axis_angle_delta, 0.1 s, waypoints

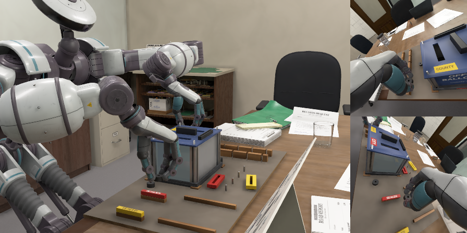R 695 -281 853, 0 0 -100, 63 77 0, 15, tips 21 39 154, 34 74 155, 9 74 154. L 586 152 876, 0 -1 -100, -94 -34 0, 17, tips 22 -38 153, 34 -74 155, 9 -76 154. Base. Camera 1177 -1154 1223, -43 88 -21, 90 44 -1

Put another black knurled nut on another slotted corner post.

right position: 0.4 1.8 1.5; rotation: 0.04 0.01 1.00 6.3; gripper: 0.0; thumb: 0.1 0.7 -0.2; index: -0.1 -0.3 -0.1; middle: 0.0 -0.1 0.0
left position: 0.0 -1.5 2.2; rotation: 0.07 0.01 1.00 6.2; gripper: 0.2; thumb: 0.0 -0.3 -0.1; index: 0.0 0.1 0.0; middle: 0.0 0.1 -0.1
base: 0.0 0.0 0.0
